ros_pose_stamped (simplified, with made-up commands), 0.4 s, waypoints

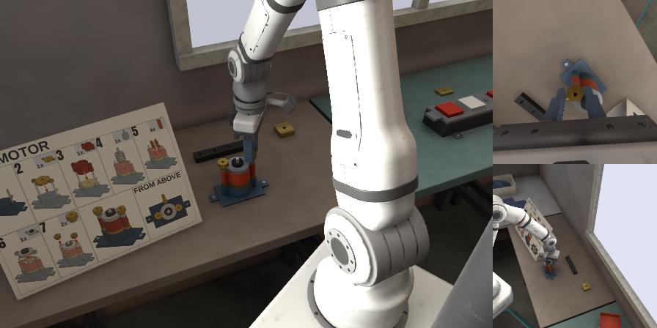R 425 -164 116, 0 0 -100, -43 90 0, 31. Camera -44 389 698, 50 -57 -65, -77 -64 -3
pose: {position: {x: 0.4247, y: -0.1643, z: 0.1158}, orientation: {x: -0.221, y: 0.975, z: 0.000, w: 0.001}}
gripper: {position: 0.0309}

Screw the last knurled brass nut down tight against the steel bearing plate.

pose: {position: {x: 0.4247, y: -0.1642, z: 0.1159}, orientation: {x: -0.636, y: 0.771, z: 0.000, w: 0.001}}
